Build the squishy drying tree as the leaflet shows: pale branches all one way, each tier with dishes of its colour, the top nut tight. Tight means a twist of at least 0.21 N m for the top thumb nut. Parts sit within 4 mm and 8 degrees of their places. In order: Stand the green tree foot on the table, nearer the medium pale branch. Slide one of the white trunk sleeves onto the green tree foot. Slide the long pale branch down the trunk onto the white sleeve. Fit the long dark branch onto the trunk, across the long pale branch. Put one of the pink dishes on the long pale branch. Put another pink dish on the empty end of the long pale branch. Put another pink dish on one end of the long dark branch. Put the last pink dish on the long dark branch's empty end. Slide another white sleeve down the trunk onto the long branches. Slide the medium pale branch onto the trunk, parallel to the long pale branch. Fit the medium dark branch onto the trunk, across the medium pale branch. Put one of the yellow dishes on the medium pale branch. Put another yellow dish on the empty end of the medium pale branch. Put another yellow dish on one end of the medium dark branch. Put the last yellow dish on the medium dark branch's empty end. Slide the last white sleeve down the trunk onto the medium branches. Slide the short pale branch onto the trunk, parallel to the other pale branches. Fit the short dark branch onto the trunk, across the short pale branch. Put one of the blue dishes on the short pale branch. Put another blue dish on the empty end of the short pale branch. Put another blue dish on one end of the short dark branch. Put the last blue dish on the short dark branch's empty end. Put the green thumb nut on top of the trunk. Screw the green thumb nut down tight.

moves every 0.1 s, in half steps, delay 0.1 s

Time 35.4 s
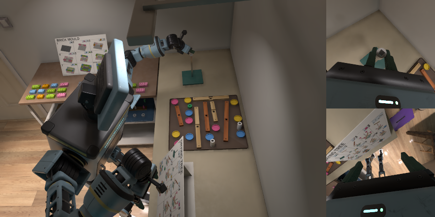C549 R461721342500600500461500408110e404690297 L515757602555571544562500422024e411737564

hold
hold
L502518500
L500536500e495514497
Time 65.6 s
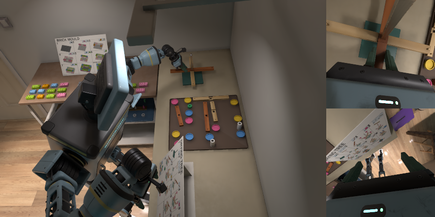C549 R461721342500600500461500408110e404690297 L504796600554584502503500400025e407749561

L500512498
L498512498
hold
hold
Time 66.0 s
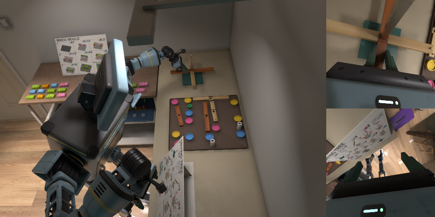C549 R461721342500600500461500408110e404690297 L504798600556583501503500400025e407751560

hold
L502500500500500500500
hold
hold
hold
L500500500
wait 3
L500502500500500500515
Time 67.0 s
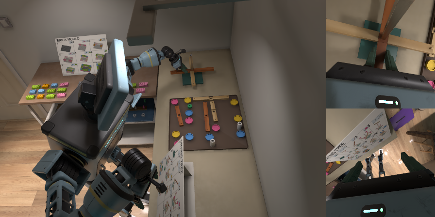C549 R461721342500600500461500408110e404690297 L504798600556583501503500400025e406751560

L500506498500500502500
L498508498499502506500
hold
L500502500
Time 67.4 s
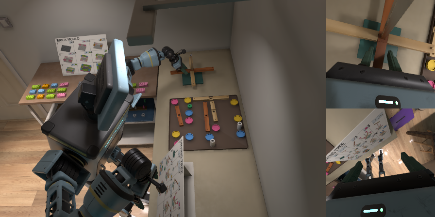C549 R461721342500600500461500408110e404690297 L504799600555584501502499400040e407750560

hold
L500500500
hold
hold
L492488500
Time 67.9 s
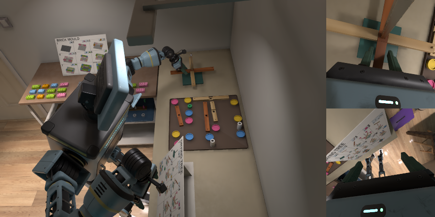C549 R461721342500600500461500408110e404690297 L504799600554584501502499400040e407750561

L484474499
L478460487500504500500
L479452471500512500500e474492499
L490460447500522502500e484496499
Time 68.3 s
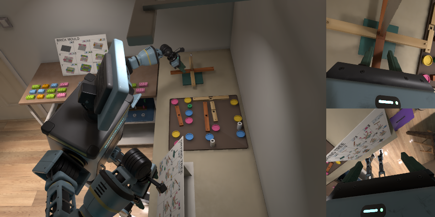C549 R461721342500600500461500408110e404690297 L500793598555584500500500400040e404748561

L505476425500532502500e494494501
L512492413500536502500e500500500
L511506406499538504522e502500500
L505514405499540504500e502500500
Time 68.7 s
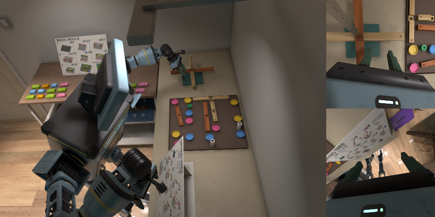C549 R461721342500600500461500408110e404690297 L501788581552585487476500403040e401748560

L499520406500540502500e500506498
L490526406500538502500e495512495
L480530406502538502500e491506496
L466530407502538502500e483504494
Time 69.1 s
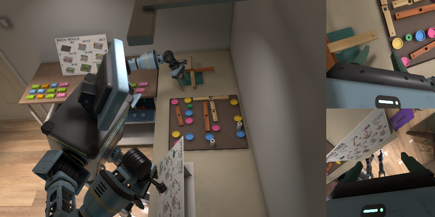C549 R461721342500600500461500408110e404690297 L500793561544586474449500414062e401749560

L452528413500538502500e473508491
L444520423498536502500e463500490
L440512435498532502500e462472498
L447504450500524500500e467454503
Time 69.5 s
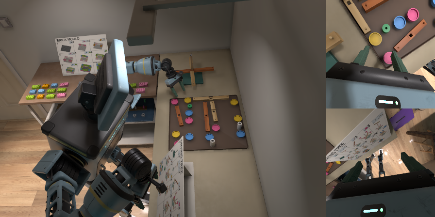C549 R461721342500600500461500408110e404690297 L490798543535587464428500431062e395749558

L456498465500518500500e473458503
L470496478498512500500e481466502
L484498491498508500500e491478502
L493500496
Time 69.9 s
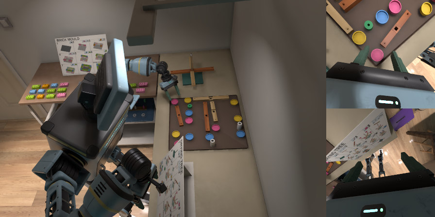C549 R461721342500600500461500408110e404690297 L481799536530587460420501440062e389740559

hold
L500500500
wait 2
L500510508e507488504
L501522515e514476509
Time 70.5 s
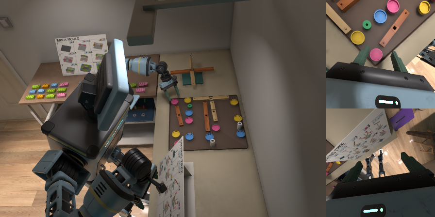C549 R461721342500600500461500408110e404690297 L481798535530587460419500441062e389739559

L502540513e516480509
L500554508e520482510
L497552504e517490507
L498536502e514504503
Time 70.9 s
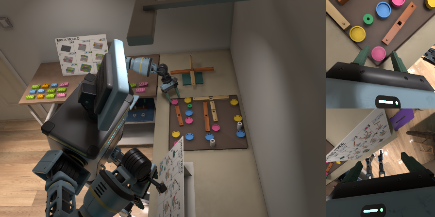C549 R461721342500600500461500408110e404690297 L482807538530587460419500441062e392735561

L500520500
L500508500
L500502500
L500502500500500502477
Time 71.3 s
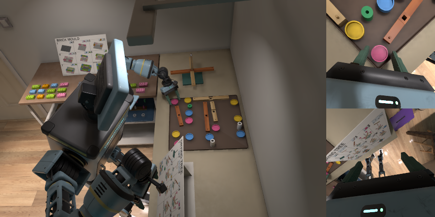C549 R461721342500600500461500408110e404690297 L481812538530587460419500441062e393736561

hold
hold
hold
hold
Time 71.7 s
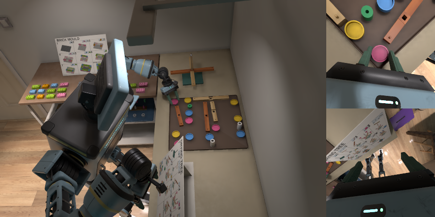C549 R461721342500600500461500408110e404690297 L482812538529587460419500441047e394736561

hold
L500486500
L502470500
L511460506500496500500
L525456517500492500500e504492503
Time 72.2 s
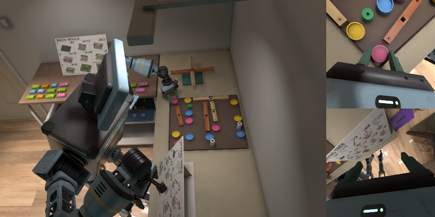C549 R461721342500600500461500408110e404690297 L482809538529587460419500441047e393734561

L547454538500484500500e521496506
L565454560500474500500e537496510
L567454573500468500500e539494510
L559452579502468498500e531490508
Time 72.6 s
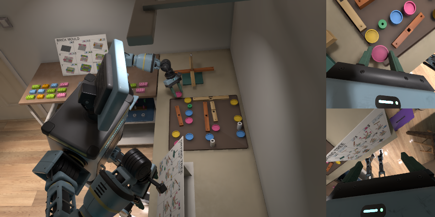C549 R461721342500600500461500408110e404691297 L491799546534587463427499432046e398732563

L548454577502470498500e525488507
L535464568502476500500e524494505
L528470553500482500500
L523478535500488500500
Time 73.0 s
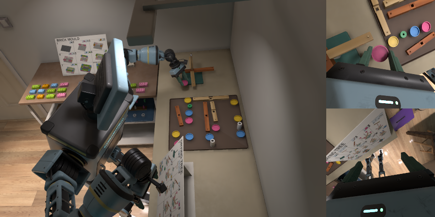C549 R461721342500600500461500408110e404690297 L501789562541587471443500418046e404731564

L516486520
L509496508
L504500503
hold
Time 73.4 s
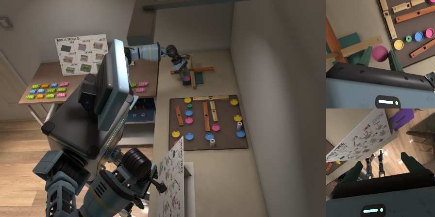C549 R461721342500600500461500408110e404690297 L505786567542587473448499415046e407730565

hold
hold
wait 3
L513500495
L527500489
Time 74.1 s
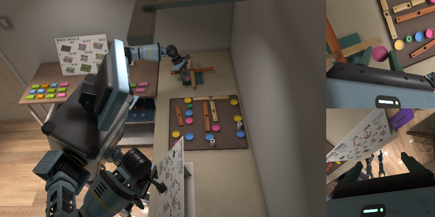C549 R461721342500600500461500408110e404690297 L505786567542587473448500415046e407730565

L542502484502500500500
L549504481
L538508483
L522514492
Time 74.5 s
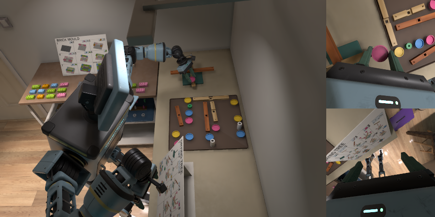C549 R461721342500600500461500408110e404690297 L514786563542587474447500415046e415729566

L509516498e508510500
L502514498
L500512500
L500514500
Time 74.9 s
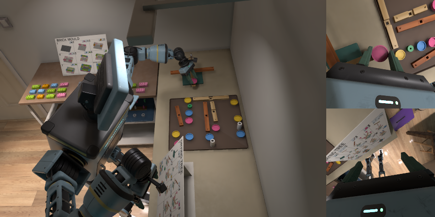C549 R461721342500600500461500408110e404690297 L516790563542587474448500415046e418730566

L500514500
L500514500
L500512500
L500512500
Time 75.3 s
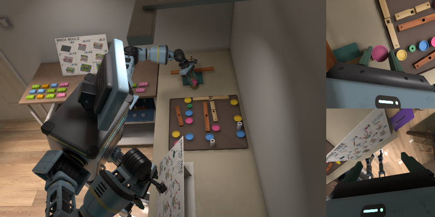C549 R461721342500600500461500408110e404690297 L516793563542587474448500415046e418730566

L500508500
hold
L500500500
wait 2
L500494500
L500490500500500500516
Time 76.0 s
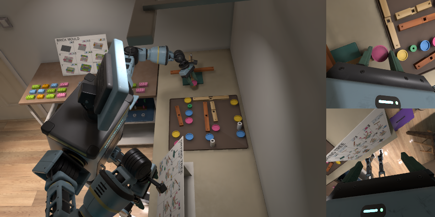C549 R461721342500600500461500408110e404690297 L516794563542587474448500415046e419730566

L500492500
hold
hold
hold
